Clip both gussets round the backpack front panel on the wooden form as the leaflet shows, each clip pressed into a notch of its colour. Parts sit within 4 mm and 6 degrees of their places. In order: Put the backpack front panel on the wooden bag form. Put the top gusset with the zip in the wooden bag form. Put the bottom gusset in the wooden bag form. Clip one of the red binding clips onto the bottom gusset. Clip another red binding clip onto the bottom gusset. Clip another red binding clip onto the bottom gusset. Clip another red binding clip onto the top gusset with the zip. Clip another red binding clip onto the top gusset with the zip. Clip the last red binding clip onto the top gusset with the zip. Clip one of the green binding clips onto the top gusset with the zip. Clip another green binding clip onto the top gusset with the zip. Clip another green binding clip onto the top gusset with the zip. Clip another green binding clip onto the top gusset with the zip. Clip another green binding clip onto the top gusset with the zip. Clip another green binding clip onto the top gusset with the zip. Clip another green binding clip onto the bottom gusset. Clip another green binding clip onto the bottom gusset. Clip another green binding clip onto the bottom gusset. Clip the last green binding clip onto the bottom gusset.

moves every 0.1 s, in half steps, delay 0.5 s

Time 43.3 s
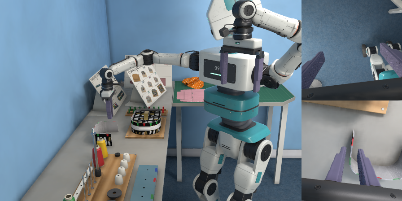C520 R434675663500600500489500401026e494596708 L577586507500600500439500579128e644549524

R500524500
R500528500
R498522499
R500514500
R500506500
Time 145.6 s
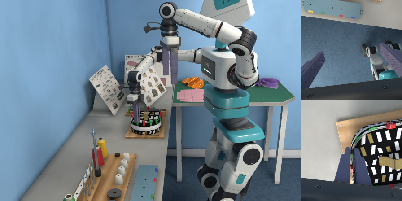C520 R475677646500600500542500591007e510592711 L517586544500600500483500599128e584549528

hold
R500502500
R500506500
R500508500
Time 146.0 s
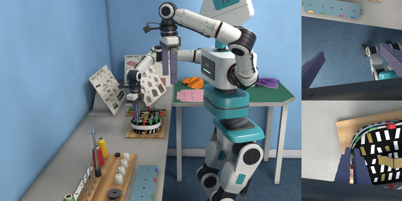C520 R475676647500600500542500591007e510592711 L517586544500600500483500599128e583549528

R500506500500500500514
R500504500
hold
hold
R500498500
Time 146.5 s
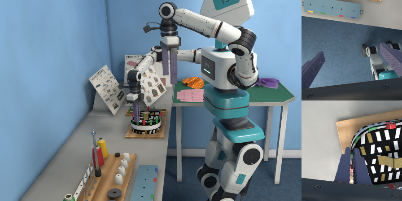C520 R475676647500600500542500591007e510592711 L517586544500600500483500599128e584549528

R499488502
R498476508500498500500
R494472532500496500500
R488474558500492500500e511482547
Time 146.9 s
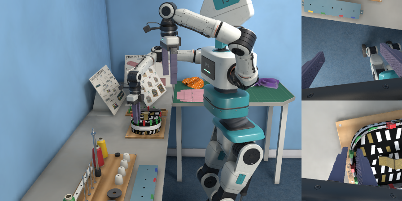C520 R475677647500600500542500591021e510592711 L517586544500600500483500599128e584549528

R480484586500490500500e517486563
R477496602500490500500e521496572
R478502609501488498500e524504571
R478500609501488498500e525506565
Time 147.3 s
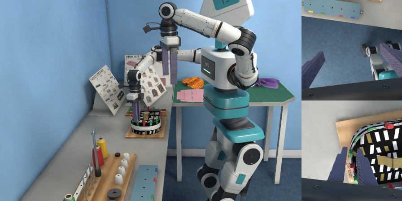C520 R475674647500600500541500591021e510591712 L517586544500600500483500599128e584549528

R476500608500490500500e528504562
R477502606502490501500
R477508606502488501500
R478518604500488500500
